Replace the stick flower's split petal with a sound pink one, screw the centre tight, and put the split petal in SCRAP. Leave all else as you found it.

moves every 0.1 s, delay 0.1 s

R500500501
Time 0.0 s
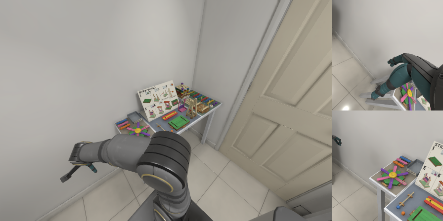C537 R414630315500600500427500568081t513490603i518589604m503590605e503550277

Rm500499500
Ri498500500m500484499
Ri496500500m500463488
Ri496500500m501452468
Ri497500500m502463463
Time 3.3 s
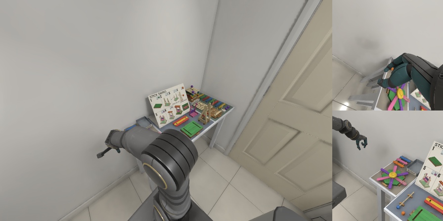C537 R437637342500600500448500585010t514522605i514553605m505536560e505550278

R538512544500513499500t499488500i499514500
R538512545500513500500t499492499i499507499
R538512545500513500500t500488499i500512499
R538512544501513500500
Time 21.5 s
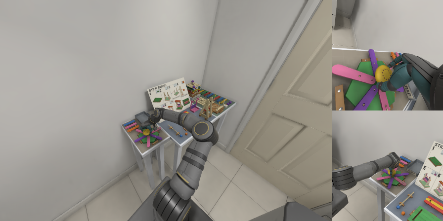C537 R467652384500600500404500528030t513510604i512568605m505538553e542585323

R486501489500517500500
R487502491500514500500
R491507493500510500500
R495511496500507500500
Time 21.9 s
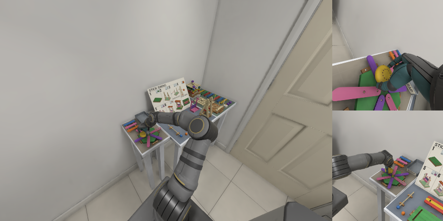C537 R462653381500600500412500547030t513510604i512568605m505538553e537575319

R497511498
R499508500
R499505500
R500503500t499511499i501489499
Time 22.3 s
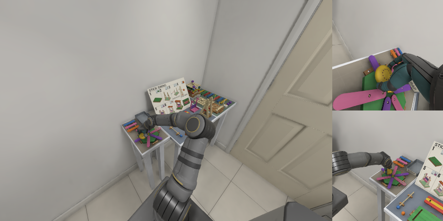C537 R461656380500600500414500551030t513510604i512568605m505538553e534573319

Rt500504500i501496500
R500501500t500499500i500501500
Rt501499500i500501500
Rt501498500i500502500
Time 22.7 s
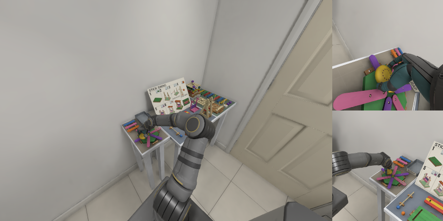C537 R461657380500600500414500551032t512509604i513569605m505538553e534574320

Rt501498500i500502500
Rt500494500i500506500m500500501
Rt500492500i500508500m500499505
Rm500500505
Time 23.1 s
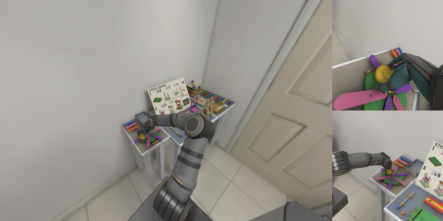C537 R461657380500600500414500551038t513505605i513573605m505538553e533574320

Rm500500505
Rm500500505
hold
Rm500500503
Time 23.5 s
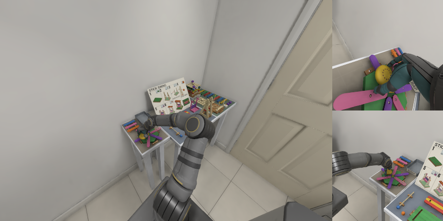C537 R461657380500600500414500551045t513500604i513578605m505537560e533574320

Rm500500502
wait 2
R500488500
R502477502500501500500t500503500i500496500
R511472509500505500500t500508500i500491500
